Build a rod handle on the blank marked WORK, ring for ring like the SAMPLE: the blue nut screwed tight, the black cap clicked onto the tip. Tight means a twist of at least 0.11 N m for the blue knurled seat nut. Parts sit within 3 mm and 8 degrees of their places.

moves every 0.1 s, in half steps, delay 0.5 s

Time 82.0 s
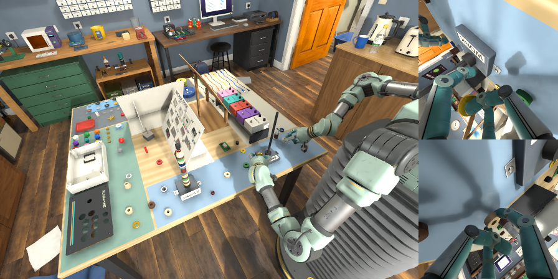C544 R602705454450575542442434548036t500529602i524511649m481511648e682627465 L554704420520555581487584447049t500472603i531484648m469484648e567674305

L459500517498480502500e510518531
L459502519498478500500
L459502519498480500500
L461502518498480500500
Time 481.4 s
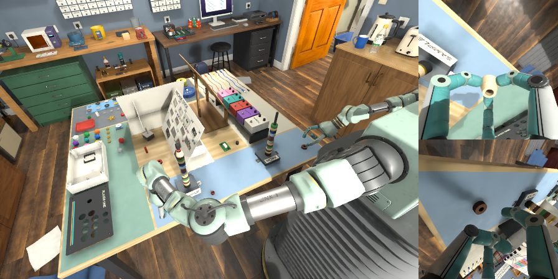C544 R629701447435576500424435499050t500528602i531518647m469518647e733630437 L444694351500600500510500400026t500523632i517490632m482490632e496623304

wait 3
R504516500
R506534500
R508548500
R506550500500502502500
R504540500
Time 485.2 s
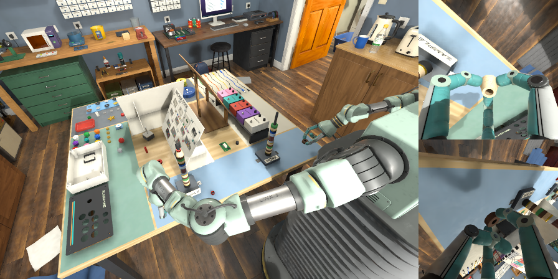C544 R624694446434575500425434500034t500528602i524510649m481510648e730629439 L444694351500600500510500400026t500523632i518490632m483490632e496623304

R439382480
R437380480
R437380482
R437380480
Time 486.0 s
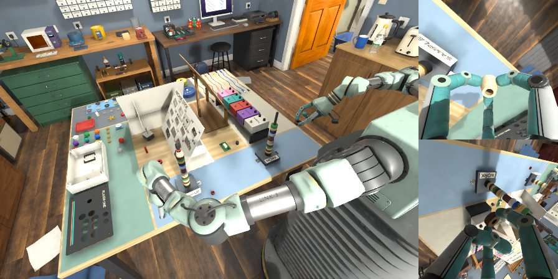C544 R603656440434575500425434500034t500528602i524510649m481510648e713616452 L444694351500600500510500400026t500523632i518490632m483490632e496623304

R418452477
R433476480 Li494503496
R453490485
R471500490
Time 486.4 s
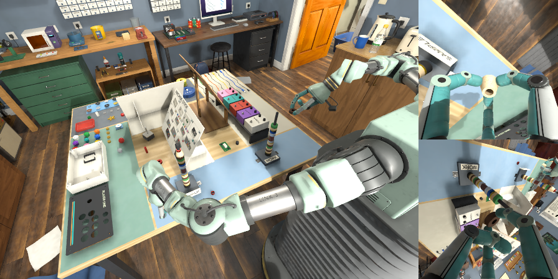C544 R591637437434575500425434500034t500528603i524510649m481510648e699602457 L444694351500600500510500400026t500523632i518490632m483490632e496623304

R486502495
R494504496
R498504498
R500504498
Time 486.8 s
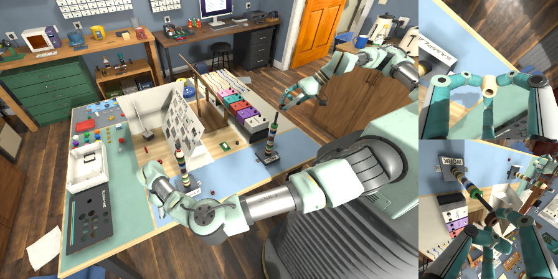C544 R577629433435576500424435500034t500528602i524510649m481510648e682593459 L444694351500600500510500400026t500523632i518490632m483490632e496623304

R502504498
R504504498
R504504498
R504504500
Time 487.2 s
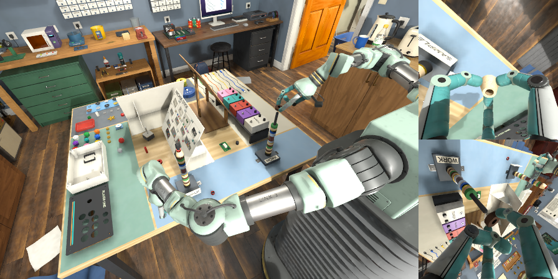C544 R574630433434575500425434500034t500528603i524510649m481510648e678593459 L444694351500600500510500400026t500523632i517490632m483490632e496623304

R504504500
hold
hold
hold
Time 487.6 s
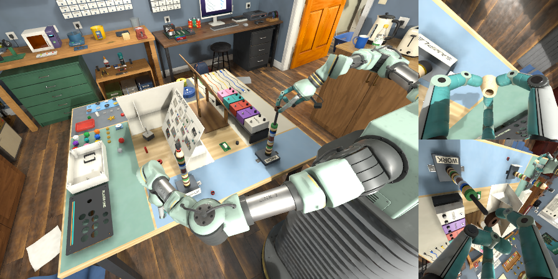C544 R574631432434575500425434500034t500528603i524510649m481510648e677594459 L444694351500600500510500400026t500523632i517490632m483490632e496623304

R502506500
R500514500
R500520502
R500524500
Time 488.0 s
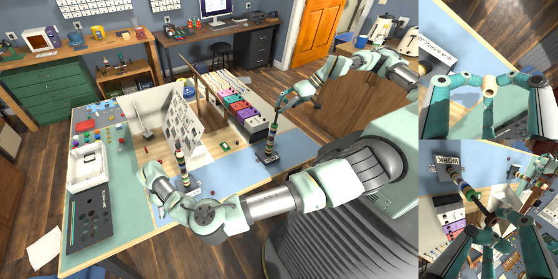C544 R574632432434575500425434500034t500528602i524510649m481510648e678595459 L444694351500600500510500400026t500523632i517490632m483490632e496623304

R502528500
R504536498
R504548498
R502558498
R502558500
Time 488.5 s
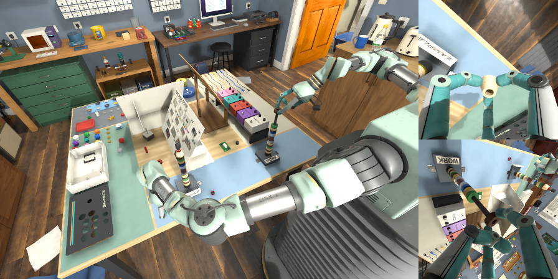C544 R574634433434575500425434500034t500528603i524510649m481510648e677597459 L444694351500600500510500400026t500523632i517490632m483490632e496623304

R502552500
R502540500
R502528498
R502516498
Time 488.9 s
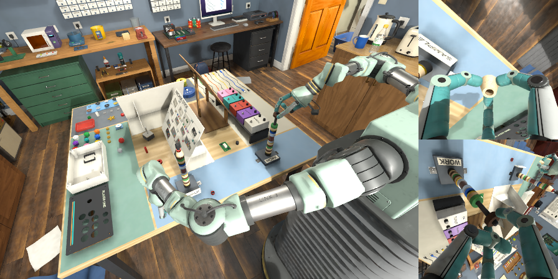C544 R574640433434575500425434500034t500528602i524510649m482510648e677602459 L444694351500600500510500400026t500523632i517490632m483490632e496623304

hold
hold
hold
Ri505503500m496502499
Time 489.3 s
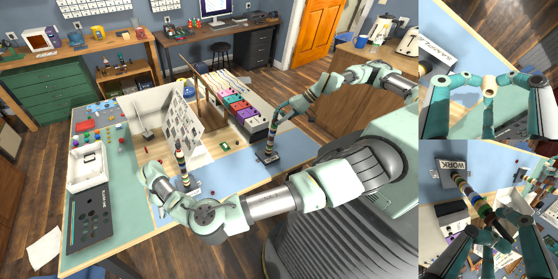C544 R574650433434575500425434500034t500528603i524510649m482510648e678609459 L444694351500600500510500400026t500523632i517490632m483490632e496623304

Ri504502499
Ri504502499
Ri505503500m495503500
Ri504504499m495504500
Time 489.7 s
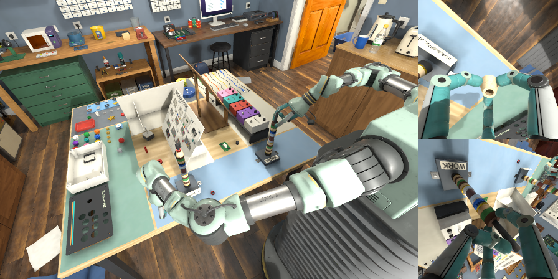C544 R574652433434575500425434500034t500528603i524510649m482510648e678611458 L444694351500600500510500400026t500523632i517490632m483490632e496623304

Ri502505499m495504500
Rm495504500
Rm495503500
Ri500501499
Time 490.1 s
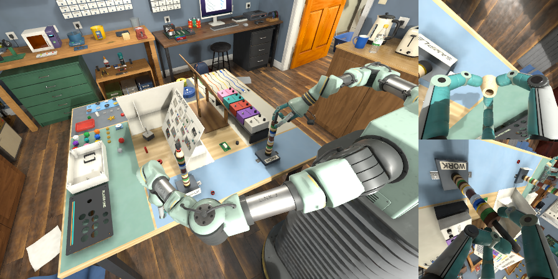C544 R573652433434575500425434500041t500528602i529512648m477512647e678611458 L444694351500600500510500400026t500523632i517490632m483490632e496623304

hold
hold
hold
L504496500e504522508
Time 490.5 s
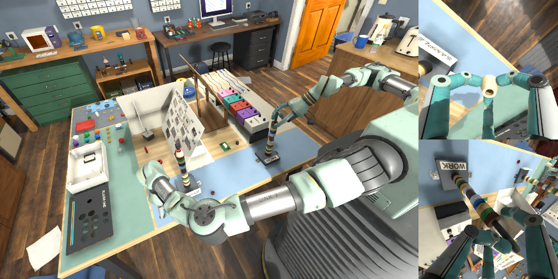C544 R573652433434575500425434500048t500528603i531517647m472516647e678611458 L444694351500600500510500400026t500523632i517490632m483490632e496623304

Le509536509
Le511546513
Le511544515
Le511544517
Le513544519
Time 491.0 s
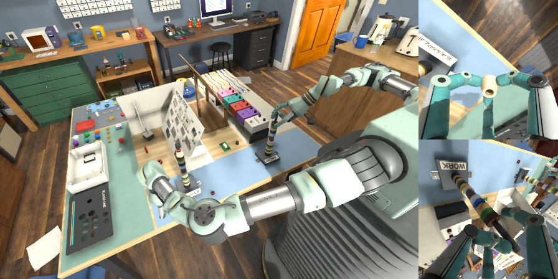C544 R573652433434575500425434500050t500528602i531517647m469517647e678611458 L444694351500600500510500400026t500523632i517490632m483490632e496623304

Le513546523
Le514544525
hold
hold
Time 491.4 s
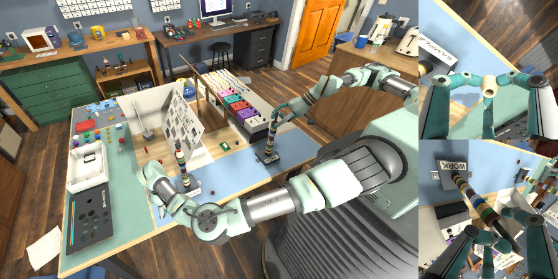C544 R573652433434575500425434500050t500528603i531517647m469518647e678611458 L444694351500600500510500400026t500523632i517490632m483490632e497628304

hold
hold
R520494499 L518482503
R540490500 L535466508
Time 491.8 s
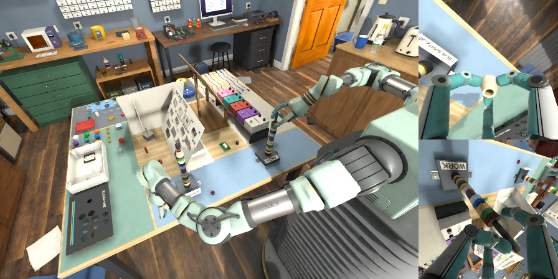C544 R573652433434575500425434500050t500528603i531517647m469517647e678611459 L444694351500600500510500400026t500523632i517490632m483490632e499636307

R566486502 L555446515500498500500
R584484503 L571432522e496468464
R597486514 L586418525500496500500e492454464
R602490524 L594410528500496500500
R596494532 L600406530500496498500
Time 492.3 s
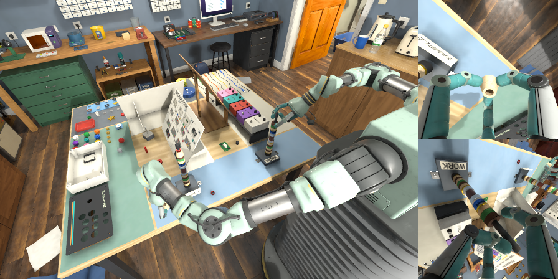C544 R574652433434575500425434500050t500528602i531517647m469518647e678611459 L444694351500600500510500400026t500523632i517490632m483490632e500637307

R586498533 L602404532500496498500
R570498530 L604404532500496498500
R554498523 L604404530500494498500
R533498512 L604404528
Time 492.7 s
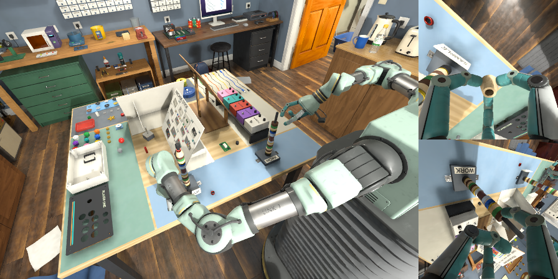C544 R586650434434575500425434500050t500528603i531517647m469518647e691609458 L455684355499600500511500401026t500523632i517490632m483490632e499631300

R516498505 L602404530502496498500
L602408536502496498500
L605414544502496498500
L606422554500496498500
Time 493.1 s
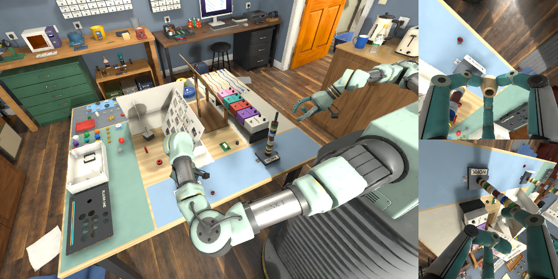C544 R603650440434575500425434500050t500528602i531517647m469517647e712608454 L474666362499600499514500401026t500523632i517490632m483490632e496614295

L608430561
L609442571
L609452577e489466621
L607462584e496452623
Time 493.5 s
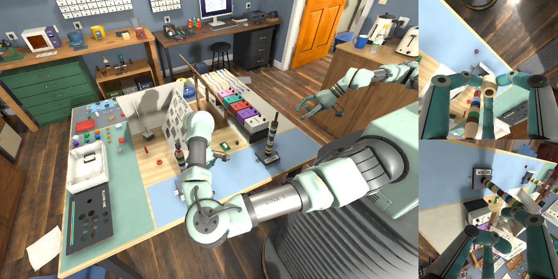C544 R605650441434575500425434500050t500528603i531517647m469517647e714608453 L491650367499600500516500401026t500523632i517490632m483490632e494610301

Re496502500 L606468588e504444624
L606474592e514438625
L606476592e522438625
L606476592
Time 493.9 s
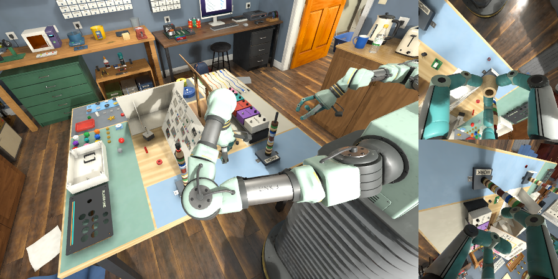C544 R605650441434575500425434500050t500528603i531517647m469517647e713608453 L509639378500600500517500402026t500523632i517490632m483490632e491606319

L604476590
L604476590
L604478590e560478627
L604476592e568480622
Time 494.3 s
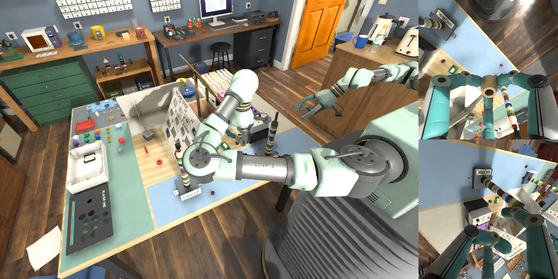C544 R605650441434575500425434500050t500528602i531517647m469517647e713608453 L527634394499600499518499402026t500523632i517490632m483490632e493596340

L602478588e575486618
L593478580
L580482569
L561488552
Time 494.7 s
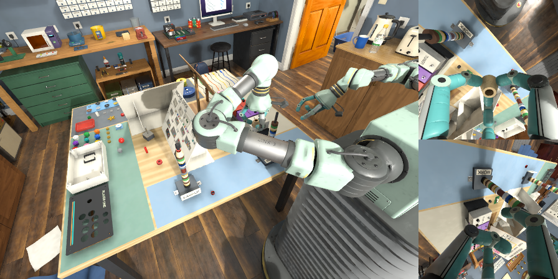C544 R605650442434575500425434500050t500528603i531517647m469517647e714608453 L545631410499600499518499402026t500523632i517490632m483490632e501588363

L542494535
L525498520
L515500511m505504497
L506502504
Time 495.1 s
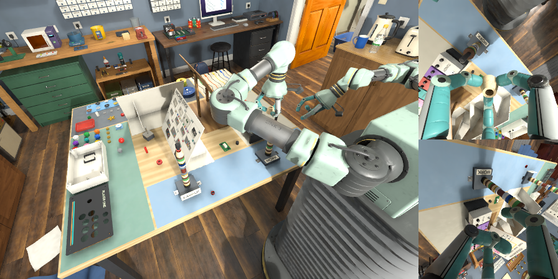C544 R606650442434575500425434500050t500528602i531517647m469517647e714608453 L560628424500600499518499402026t500523632i517490632m483490632e511586377

L502504500
L500504498
L500504496
L500504496
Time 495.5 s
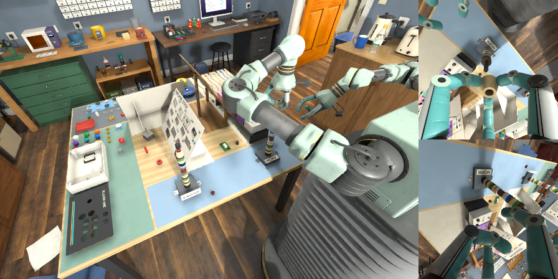C544 R606650442434575500425434500050t500528603i531517647m469517647e714608453 L569627432500600499518499402026t500523632i517490632m483490632e519584386

L500504496
L500504498i495503498
L500504498
hold
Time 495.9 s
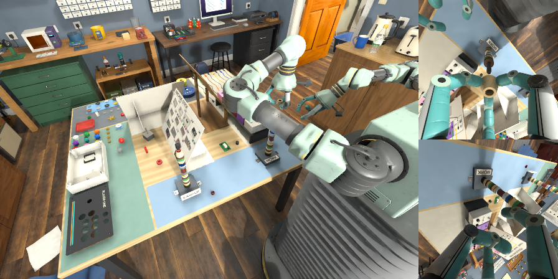C544 R606650442434575500425434500050t500528602i531517647m469517647e714608453 L570628433500600500518500402026t500523632i517490632m482491632e519584387

hold
hold
hold
hold
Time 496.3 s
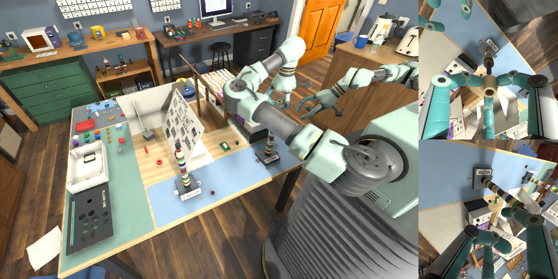C544 R606650442434575500425434500050t500528603i531517647m469517647e714608453 L570629433500600500518500402026t500523632i517490632m482491632e519585387

R498498496
R498498494 L498498496
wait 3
L500496496
hold
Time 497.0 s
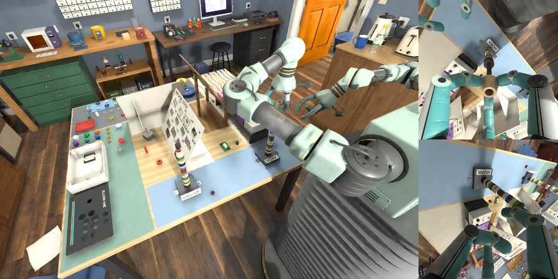C544 R606650442434575500425434500050t500528603i531517647m469517647e714608453 L570629433500600500518500402026t500523632i517490632m482491632e519585387

L500506496
L500522496502498500500e498532504
L500534496
L500536496
L500532498
L500530498
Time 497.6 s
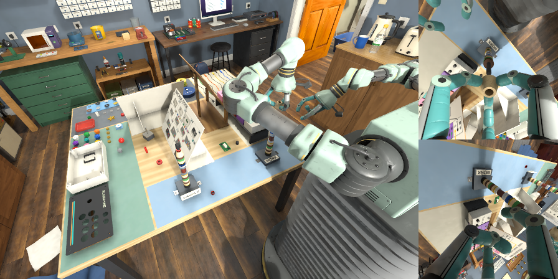C544 R605650441434575500425434500050t500528603i531517647m469517647e713608453 L570629433500600500518500402026t500523632i517490632m482491632e519586387

L500532498
L500540496
L500550496i495504496m506502497
Re496502500 L500556496e500558502
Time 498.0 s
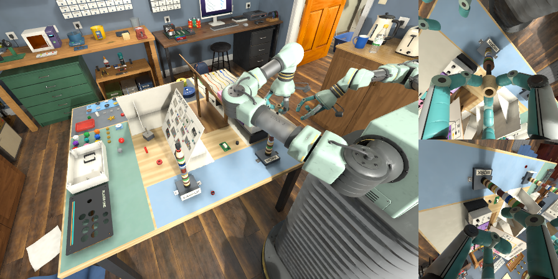C544 R605650441434575500425434500050t500528602i531517647m469517647e713608453 L570634433500600500518500402026t500523632i517490632m482491632e518590387

L500552498
L500542498
L500528498
L500514496
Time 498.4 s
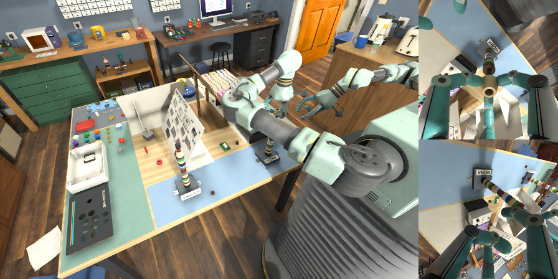C544 R606650441434575500425434500050t500528603i531517647m469517647e713608453 L570640433500600500518500402026t500523632i517490632m482491632e518595387

L500504496
hold
hold
Lt500498499i497501499m502502499
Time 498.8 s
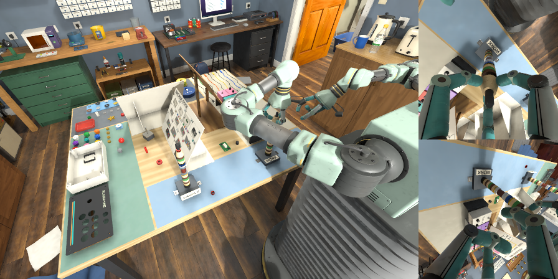C544 R605650441434575500425434500050t500528603i531517647m469517647e713608453 L570650433500600500518500402026t500523632i518491632m483490632e518604387

Lt500500501i499500500m501500500
Lt500502500i501499500m499499500
Lt500503500i502499500m498499500
Lt500504500i503498500m497498500
Lt500506500i507496500m492496500
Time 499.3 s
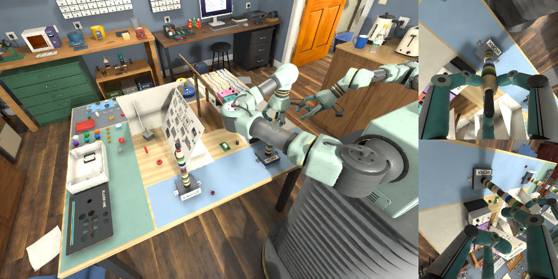C544 R605650441434575500425434500050t500528602i531517647m469517647e713608453 L570651433500600501518501402026t500523632i518491632m483490632e518605387

Lt500504500i506496500
hold
hold
hold
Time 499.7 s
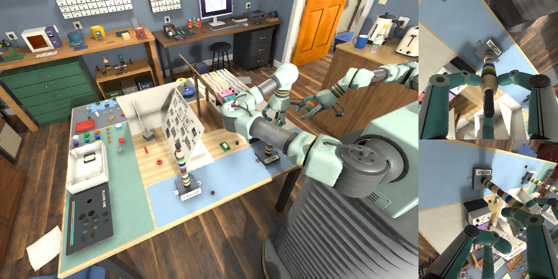C544 R605650441434575500425434500050t500528603i531517647m469517647e713608453 L570651433500600500518501402031t500526632i520490632m481489632e518605387

L500476498t500498500i496501500m503502500
L500452498t500497500i496502500
Re496502500 L500422498t500497500i496502500m504502500e502442504
L498406496t500499500i499500500m501500500e504428502
L489396489t500497500i497502499m503502499e498426492
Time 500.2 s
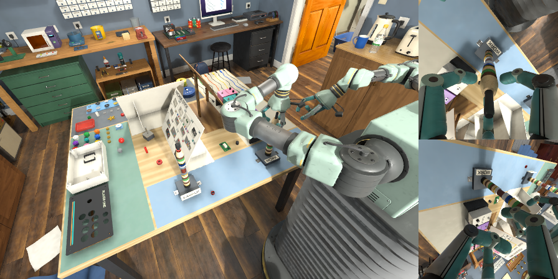C544 R605650441434575500425434500050t500528603i531517647m469517647e713608453 L570652433500600500518500402044t500530632i526486632m474485632e518605387

L472402476500502500500i498501500m502501500e484428475
L441430454500506498500t500499500e459452446
L414468435500510500500t500498499i496502498m504502498e437488424
L395508422498512500500t500500501i499500500m500501500e426524408
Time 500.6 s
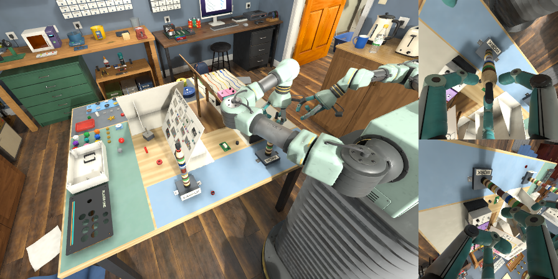C544 R605650441434575500425434500050t500528602i531517647m469517647e713608453 L570645433500600500518501402038t500528632i523487632m477487632e518600387

L393534420498512500500t500498500i497502499m503502499e428550404
L401560426498512500500t500499501i502499502m498499502
L412578433500510500500i502499501
L420592439500510500500m498499501
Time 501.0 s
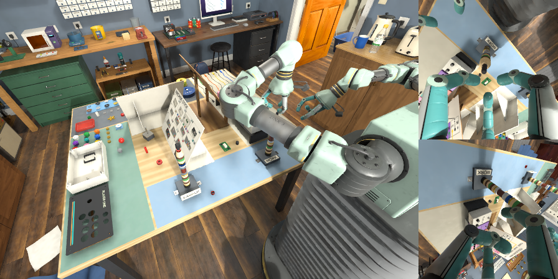C544 R606650441434575500425434500050t500528603i531517647m469517647e713608453 L566629430500600501517501402033t500525632i520488632m479488632e515587383

L422596441500510500500
L424598441500512500500e476590411
L424598443500512502500e482588409
L422600443500512502500e490584408
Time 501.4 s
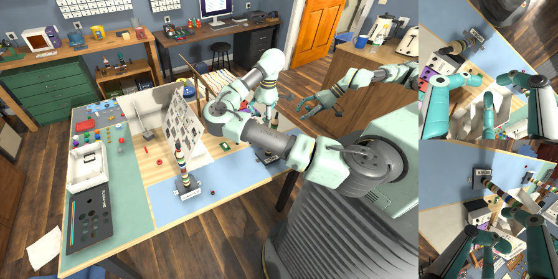C544 R605650441434575500425434500050t500528602i531517647m469517647e713608453 L548634417501600500510500401028t500524632i518489632m481489631e502593366

L422600443500510502500e496574408
L422598441500510500500e500564404
L424598441500510500500e504554408
L424598441500510502500e509548413
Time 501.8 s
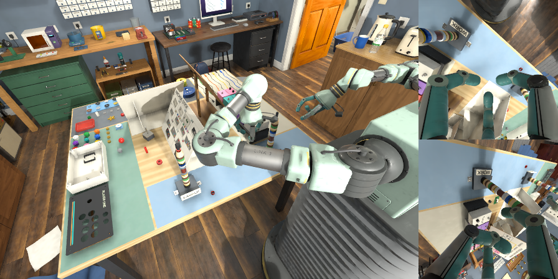C544 R605650441434575500425434500050t500528603i531517647m469517647e713609453 L532652405501600501503500400031t500524633i520488633m479488632e495612345

L424598443500512502500
L424598443500512502500
L426596444500512502500
L433588448500510502500
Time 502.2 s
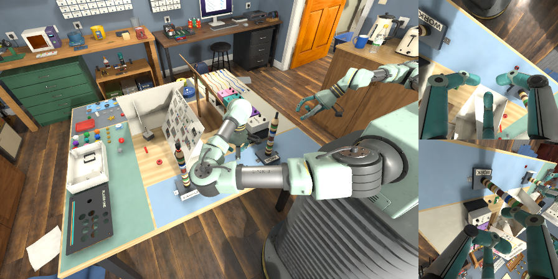C544 R605650441434575500425434500050t500528602i531517647m469517647e713609453 L521668397501600500497500400031t500524633i520488633m479488632e494621333

L441574456502508502500
L456556467502506500500
L470538476
L483522485500504500500
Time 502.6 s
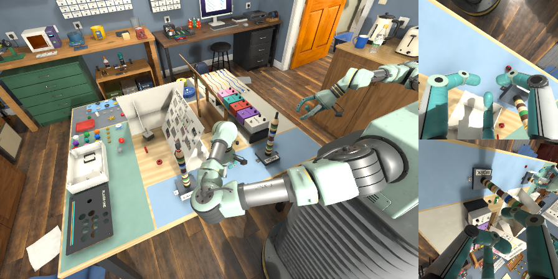C544 R605650441434575500425434500050t500528603i531517647m469517647e713609453 L505687386501600500490500401031t500524633i520488633m479488632e496629315

L491512491
hold
hold
L502498498
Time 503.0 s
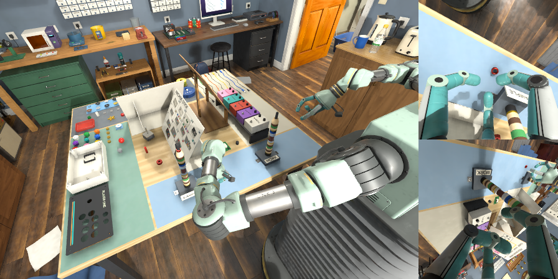C544 R605650441434575500425434500050t500528603i531517647m469517647e713609453 L496699379501600500486500401031t500524633i520488633m479488632e497631309

hold
hold
hold
hold
